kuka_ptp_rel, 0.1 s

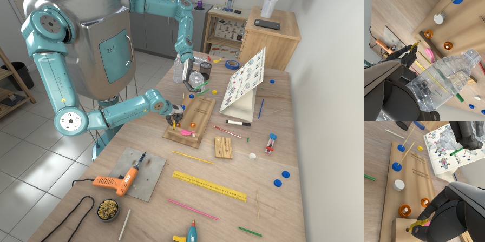R joints 41 35 -54 102 50 -58 -5, 464 -97 830, 0 0 -100, 58 81 0, 2, tips 15 34 124, 16 58 126, 6 44 66. L joints 85 42 -103 113 27 -26 -54, 540 50 972, 93 -27 -24, 36 75 56, 31, tips 15 -22 124, 21 -68 125, 4 -68 125. Torso joints 326. Base. Camera 666 -668 1471, -19 67 -72, 94 34 7

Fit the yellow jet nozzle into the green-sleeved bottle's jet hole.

R: PTP_REL {A1 1.19, A2 0.80, A3 1.12, A4 1.42, A5 2.88, A6 -0.93, A7 -0.72}
R: GRIP(0.6)
L: PTP_REL {A1 -0.18, A2 -0.18, A3 0.07, A4 -0.18, A5 -0.15, A6 -0.02, A7 0.04}
L: GRIP(15.9)
